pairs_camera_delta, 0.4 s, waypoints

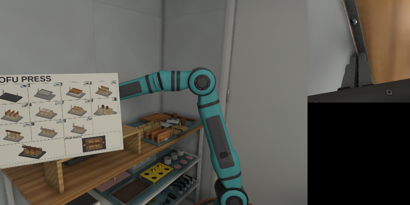R -307 209 1029, 7 98 16, 81 4 -59, 3. Base. Camera 489, 1 -98 -22

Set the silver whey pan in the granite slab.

position x=+1 y=+12 z=+1 rotation rx=-0.1 ry=-0.1 rz=+0.6 grip=-3
